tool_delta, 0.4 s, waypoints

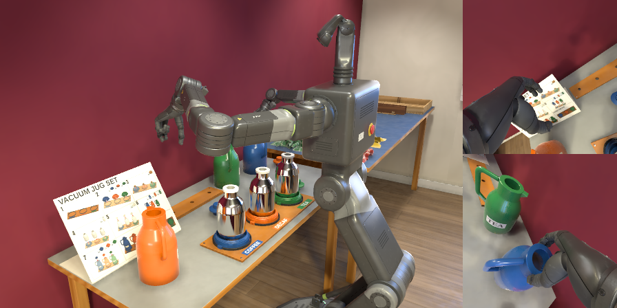R 114 592 2050, 1 100 0, -100 1 -4, 67, tips 15 6 125, 24 87 126, 6 88 125, -10 40 59, -21 39 54. L -222 409 1356, 0 100 1, 81 1 -58, 67, tips 15 -6 124, 24 -88 125, 6 -88 125, -10 -41 66, -22 -39 60. Base. Camera 811, -1 33 94, 100 2 0

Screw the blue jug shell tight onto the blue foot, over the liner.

R499500481500500500485t503545490i498477498m500477495r500502497l500502497 L500500500500500500499t500500500i500500500r500500499l500500500 B500500500
